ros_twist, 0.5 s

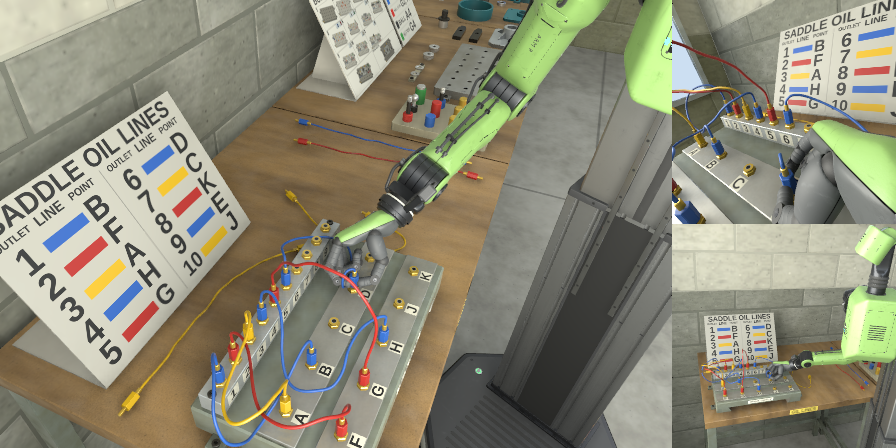R 427 -251 72, 54 48 -70, 67 -74 1, 1, tips 16 35 105, 19 57 107, 7 45 63, -10 43 56. Base. Camera 855 127 706, -54 -53 -65, -72 70 3

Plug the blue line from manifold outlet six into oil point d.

twist: {linear: {x: 0.003, y: 0.001, z: 0.000}, angular: {x: 0.00, y: 0.00, z: 0.00}}
gripper: {position: 0.000}
thumb: {thumb_x: 0.000, thumb_y: 0.000, thumb_z: 0.000}
index: {index_x: 0.000, index_y: 0.000, index_z: 0.000}
middle: {middle_x: 0.000, middle_y: 0.000, middle_z: 0.000}
ring: {ring_x: 0.000, ring_y: 0.000, ring_z: 0.000}
cmd_vel: {linear: {x: 0.000, y: 0.000}, angular: {z: 0.000}}
